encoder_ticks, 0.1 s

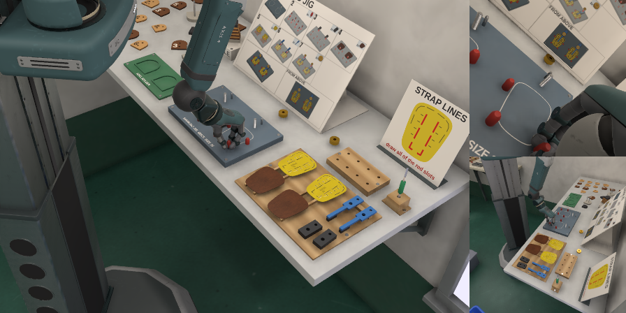R joints -36 89 114 -60 0, 334 216 856, 0 0 -100, 81 59 0, 2, tips 16 37 124, 24 55 126, 6 52 125. Torso joints 954. Base. Camera 444 -887 1823, -6 74 -67, 100 10 2
1641,3062,3346,1362,2047,2,16,37,124,24,55,126,6,52,125,954,0,0,2048

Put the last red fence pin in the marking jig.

1641,3062,3346,1362,2047,0,16,48,120,22,47,122,6,51,124,954,0,0,2048
